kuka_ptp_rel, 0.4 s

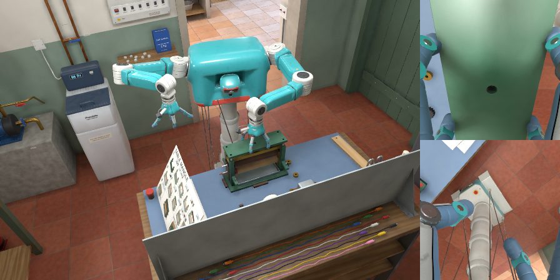R joints 92 81 -72 112 -71 96 40, 402 -323 354, -1 -2 -100, -98 -20 1, 45, tips 0 -29 123, 93 0 112, 0 29 123, -93 0 111. L joints 87 27 -71 76 -90 92 -57, 501 54 240, 1 0 -100, -54 -84 0, 116, tips 0 68 124, 61 0 125, 0 -62 125, -65 0 124. Torso joints 565. Base. Camera 1588 -205 1292, -74 3 -67, 12 99 -8

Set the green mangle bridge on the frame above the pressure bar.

R: GRIP(45.2)
L: PTP_REL {A1 -0.68, A2 -0.27, A3 -0.44, A4 -0.11, A5 -0.58, A6 -0.72, A7 -0.07}
L: GRIP(101.0)
L: SET_middle({middle_x 0.0, middle_y -0.1, middle_z 0.9})
L: SET_ring({ring_x 0.0, ring_y 0.0, ring_z 1.0})
